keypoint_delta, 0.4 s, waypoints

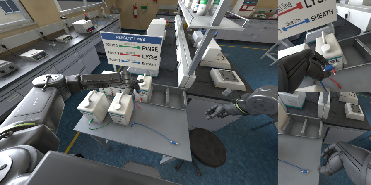R 337 415 212, -52 84 -18, 54 48 69, 28, tips 13 19 104, 20 60 106, 5 60 105, -9 34 56, -18 33 50. L -6 493 447, 34 93 -12, 5 -15 -99, 9, tips 13 -26 104, 20 -48 106, 5 -48 104, -8 -36 47, -18 -35 42. Base. Camera 688, 0 75 66, 100 0 0

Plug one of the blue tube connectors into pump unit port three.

R500500500502502503497498497t500500500i500501499m500500500l500500500 L373493535532491526516494501t503486496i498511496m500504498r500500500l500500500
